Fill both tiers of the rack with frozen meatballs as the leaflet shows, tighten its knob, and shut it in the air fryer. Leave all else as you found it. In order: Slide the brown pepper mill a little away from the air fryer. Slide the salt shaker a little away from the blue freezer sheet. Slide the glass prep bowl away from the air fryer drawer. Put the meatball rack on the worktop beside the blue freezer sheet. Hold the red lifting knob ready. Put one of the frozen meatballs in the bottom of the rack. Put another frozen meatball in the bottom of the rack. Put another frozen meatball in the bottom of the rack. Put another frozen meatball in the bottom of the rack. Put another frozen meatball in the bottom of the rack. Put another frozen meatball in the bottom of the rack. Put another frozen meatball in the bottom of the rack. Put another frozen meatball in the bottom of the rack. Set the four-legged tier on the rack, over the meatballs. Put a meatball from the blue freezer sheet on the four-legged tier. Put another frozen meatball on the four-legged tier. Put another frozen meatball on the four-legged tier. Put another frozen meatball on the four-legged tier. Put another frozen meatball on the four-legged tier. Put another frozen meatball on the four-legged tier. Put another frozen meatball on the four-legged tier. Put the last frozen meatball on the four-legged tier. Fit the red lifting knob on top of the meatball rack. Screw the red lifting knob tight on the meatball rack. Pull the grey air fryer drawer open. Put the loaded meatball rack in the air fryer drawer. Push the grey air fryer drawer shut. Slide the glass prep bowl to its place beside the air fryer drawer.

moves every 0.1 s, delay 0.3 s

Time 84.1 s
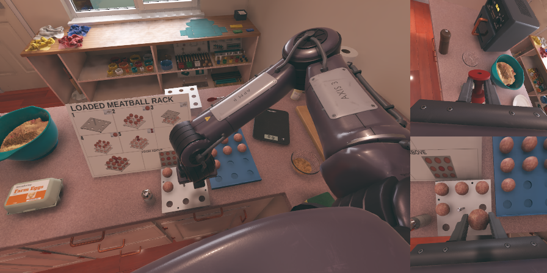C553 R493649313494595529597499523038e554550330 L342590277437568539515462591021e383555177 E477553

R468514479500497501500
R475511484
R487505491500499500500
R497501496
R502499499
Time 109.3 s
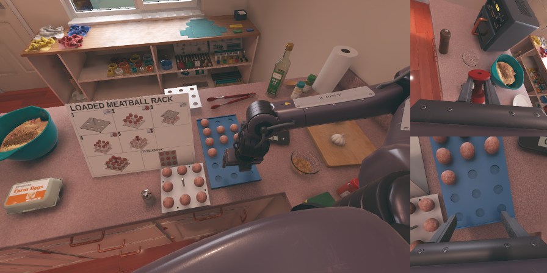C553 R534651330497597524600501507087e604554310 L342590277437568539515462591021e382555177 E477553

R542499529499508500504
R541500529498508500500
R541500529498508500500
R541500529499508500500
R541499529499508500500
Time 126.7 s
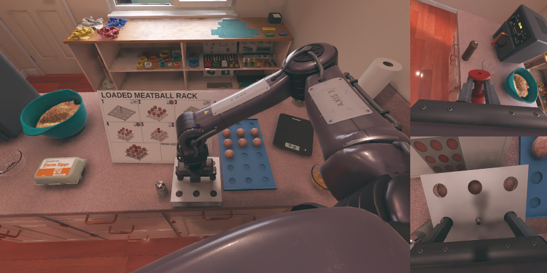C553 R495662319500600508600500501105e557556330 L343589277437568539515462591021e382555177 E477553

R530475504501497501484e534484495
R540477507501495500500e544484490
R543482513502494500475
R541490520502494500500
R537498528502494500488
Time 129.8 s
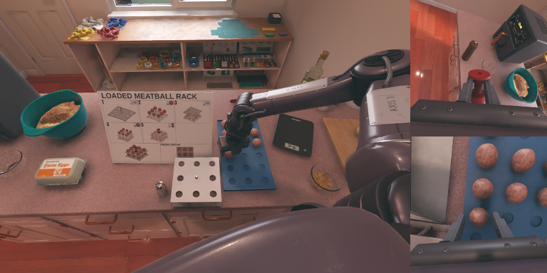C553 R528669350497599515597500524054e588556321 L342590277437568539515462591021e382555177 E477553

R501499499500500500481
hold
hold
hold
hold
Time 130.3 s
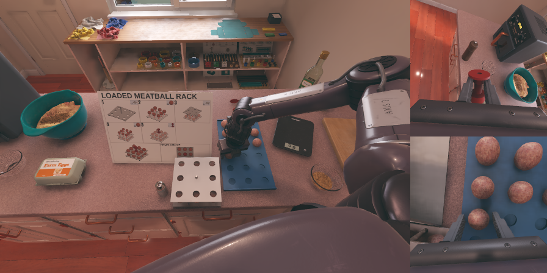C553 R528671350496599515597500524054e588558321 L342590277437567539515462591021e382555177 E477553

hold
R501497500
R501487500
R500475498
R499463494
R498457488500499500500
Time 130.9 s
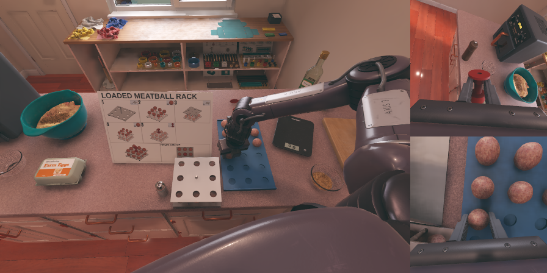C553 R528671350497599515597500524038e588558321 L342590277437568539515462591021e382555177 E477553

R494460478501498501500
R488467471501497501500e501487499
R476477472502495500500
R464487476503494501500
R457494480503494501500
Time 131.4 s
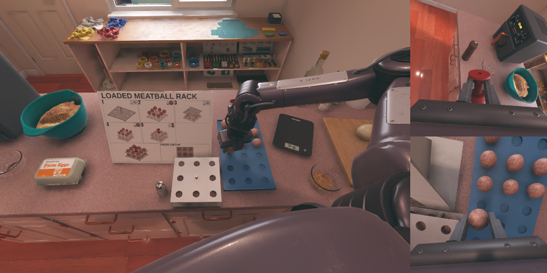C553 R526652345495599516597501526038e595551317 L342590277437567539515462591021e382555177 E477553

R454498483504493501500
R454499484504493502500
R455499485504494502500e454501514
R454499493504494502500e453500511
R456499502503494502500e458501507
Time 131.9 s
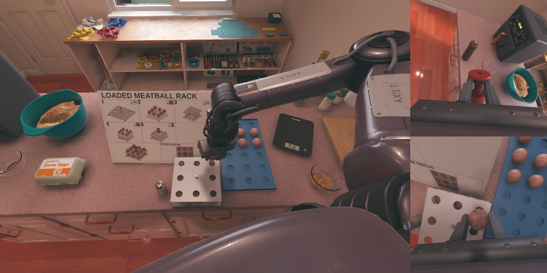C553 R507645333492597521593500536038e580548325 L342590277437568539515462591021e382555178 E477553

R465499510502496502500e471501503
R476499515502497501500
R489499511
hold
R502499499500500501500
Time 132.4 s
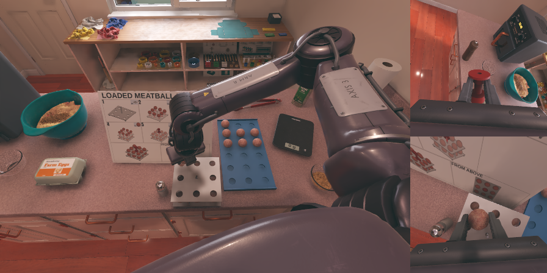C553 R483646331487596525589500546038e558549330 L343590277437568539515462591021e383555177 E477553

hold
R501500499
R501507499
R502514499
R502518499
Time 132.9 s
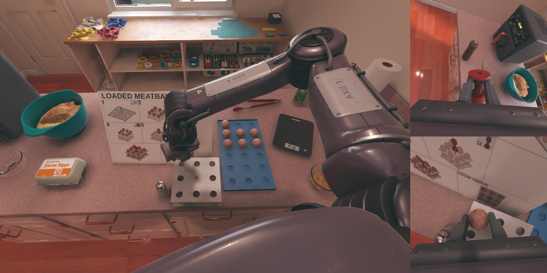C553 R479646334486595526588500547038e556549330 L343590277437567539515462591021e382555177 E477553

R502518500
R503518499
R502516499500500500514
R502509499
R501502499
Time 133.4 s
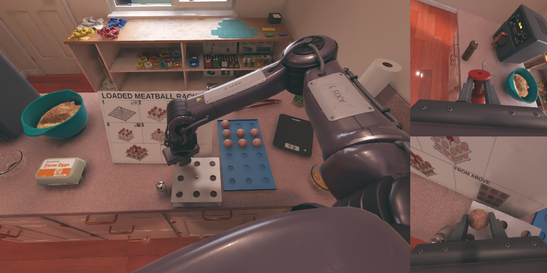C553 R480653334486596526588500547038e555554330 L343590277437568539515462591021e383555177 E477553

hold
hold
hold
R502497500
R501486500
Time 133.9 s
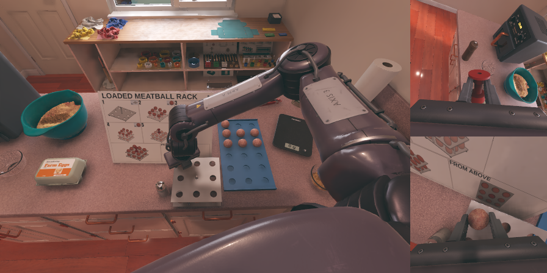C553 R480658334486596526588500547047e554556330 L343590277437568539515462591021e383555177 E477553

R503474500
R512466500500502500500
R523465499500504500500e521479498
R536473500500505500500e533481495
R547483501500507500500
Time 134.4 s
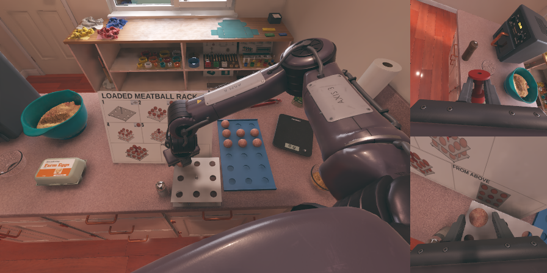C553 R480652334486596526588500547052e556553330 L343590277437568539515462591021e383555177 E477553

R551490505500508500500
R551494509500508500500
R549501514500508500500
R547506518500508499500
R546508521500508499500
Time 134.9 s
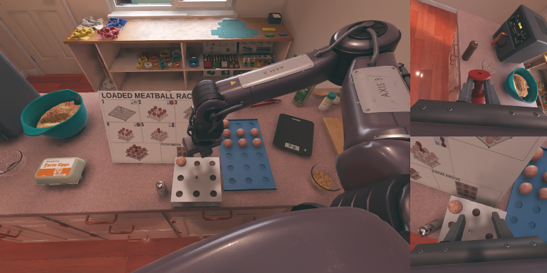C553 R500639335489595528593500537052e576545327 L343590277437567539515462591021e382555178 E477553

R544510523500508500500e531505480
R541515526500508500500e522503484
R537519530500508500500
R532522532500507500500
R529523531501506500500
